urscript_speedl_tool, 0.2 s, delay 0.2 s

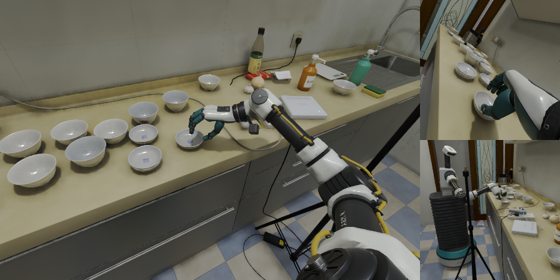R -12 444 537, -50 86 3, -86 -51 9, 36, tips 15 21 124, 21 73 126, 4 72 125, -12 73 121, -28 75 110. Base. Head -38 37. Camera 1383, 4 66 75, 100 -5 0

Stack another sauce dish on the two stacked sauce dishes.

speedl(in_tool([-0.027, -0.022, -0.025, -0.14, 0.01, -0.06]), a=5)
rq_move(158)
set_thumb([0.000, 0.000, 0.000])
set_index([0.000, 0.000, 0.000])
set_middle([0.000, 0.000, 0.000])
set_ring([0.000, 0.000, 0.000])
set_little([0.000, 0.000, 0.000])
set_base([0.000, 0.000, 0.00])
set_head([0.00, 0.00])
